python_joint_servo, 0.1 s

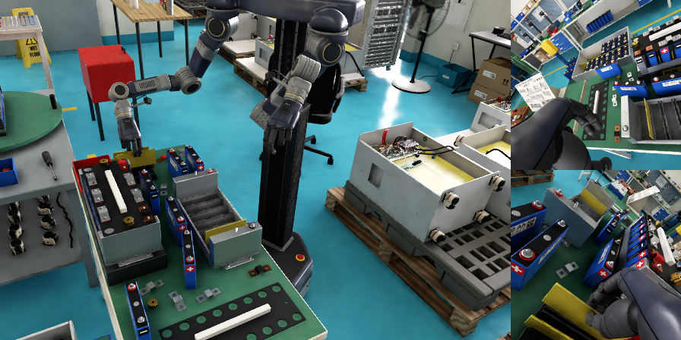R joints 77 34 -61 70 66 -84 -85, 424 -366 117, 0 0 -100, 49 87 0, 0, tips 15 40 125, 24 55 126, 7 54 126, -10 42 58, -22 41 53. L joints -41 39 59 130 -22 -112 -37, 412 229 356, 0 0 -100, -100 0 0, 40, tips 15 -19 124, 24 -74 126, 6 -74 125, -10 -40 66, -21 -39 59. Torso joints 750. Base. Camera 1357 713 962, -72 -42 -55, -53 84 6
right.servo_j([1.352, 0.589, -1.066, 1.230, 1.152, -1.471, -1.479])
right.gripper.move(0.000)
right.move_thumb(0.015, 0.040, 0.125)
right.move_index(0.024, 0.055, 0.126)
right.move_middle(0.007, 0.054, 0.126)
right.move_ring(-0.010, 0.042, 0.058)
right.move_little(-0.022, 0.041, 0.053)
left.servo_j([-0.724, 0.688, 1.030, 2.265, -0.376, -1.957, -0.649])
left.gripper.move(0.040)
left.move_thumb(0.015, -0.019, 0.124)
left.move_index(0.024, -0.074, 0.126)
left.move_middle(0.006, -0.074, 0.125)
left.move_ring(-0.010, -0.040, 0.066)
left.move_little(-0.021, -0.039, 0.059)
torso.move(0.750)
base.move(0.000, 0.000, 0.000)

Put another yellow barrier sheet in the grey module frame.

right.servo_j([1.353, 0.598, -1.059, 1.260, 1.155, -1.495, -1.452])
right.move_thumb(0.016, 0.050, 0.122)
right.move_index(0.023, 0.050, 0.124)
right.move_middle(0.006, 0.050, 0.123)
right.move_ring(-0.010, 0.041, 0.058)
right.move_little(-0.021, 0.041, 0.053)
left.move_index(0.023, -0.074, 0.125)
left.move_middle(0.006, -0.075, 0.126)
